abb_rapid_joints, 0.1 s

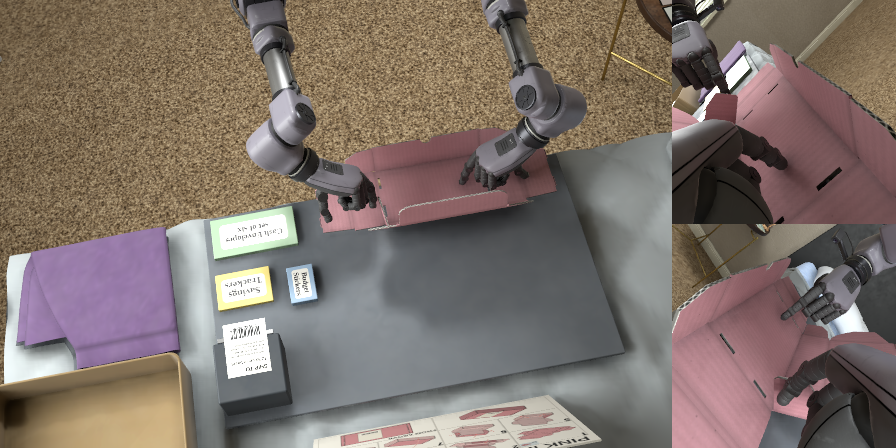R joints 5 5 88 47 -71 -101, 480 -191 762, 40 4 -92, 5 100 7, 49, tips 15 3 124, 25 91 125, 5 43 74, -11 40 66, -27 37 60. L joints 16 -7 68 33 -81 -100, 472 98 727, 14 -5 -99, 9 100 -4, 75, tips 15 16 120, 26 -105 124, 5 -44 74, -11 -40 67, -27 -38 60. Torso joints 595. Base. Camera 1310 -291 2216, -49 4 -87, 24 97 -9
T_ROB_R: MoveAbsJ [4.6,5.1,87.7,47.1,-71.4,-100.5], vmax, fine, tool0;
T_ROB_R: g_MoveTo 49.2;
T_ROB_R: Set_thumb [15.0,2.9,124.1];
T_ROB_R: Set_index [24.5,90.8,124.9];
T_ROB_R: Set_middle [5.0,43.4,74.2];
T_ROB_R: Set_ring [-11.3,40.0,66.1];
T_ROB_R: Set_little [-27.0,37.4,59.6];
T_ROB_L: MoveAbsJ [16.5,-7.0,67.6,33.4,-80.8,-100.4], vmax, fine, tool0;
T_ROB_L: g_MoveTo 75.5;
T_ROB_L: Set_thumb [14.6,16.3,120.0];
T_ROB_L: Set_index [25.9,-104.8,124.2];
T_ROB_L: Set_middle [5.0,-43.5,74.3];
T_ROB_L: Set_ring [-11.3,-39.8,66.5];
T_ROB_L: Set_little [-27.0,-37.6,59.6];
Set_torso [594.8];
Set_base [0.0,0.0,0.0];

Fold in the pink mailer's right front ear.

T_ROB_R: MoveAbsJ [3.8,8.7,88.3,49.5,-76.6,-95.9], vmax, fine, tool0;
T_ROB_R: g_MoveTo 49.3;
T_ROB_R: Set_thumb [15.0,2.7,124.0];
T_ROB_R: Set_index [24.5,89.9,125.9];
T_ROB_R: Set_middle [5.0,43.5,73.7];
T_ROB_R: Set_ring [-11.3,39.9,66.1];
T_ROB_R: Set_little [-27.0,37.6,60.1];
T_ROB_L: MoveAbsJ [15.7,-7.7,66.9,30.5,-79.3,-100.8], vmax, fine, tool0;
T_ROB_L: g_MoveTo 60.0;
T_ROB_L: Set_thumb [15.4,16.0,119.9];
T_ROB_L: Set_index [23.9,-90.1,127.4];
T_ROB_L: Set_middle [5.0,-44.1,74.4];
T_ROB_L: Set_ring [-11.3,-40.4,67.3];
T_ROB_L: Set_little [-27.1,-37.3,60.0];
Set_torso [594.0];
Set_base [0.1,0.0,0.0];
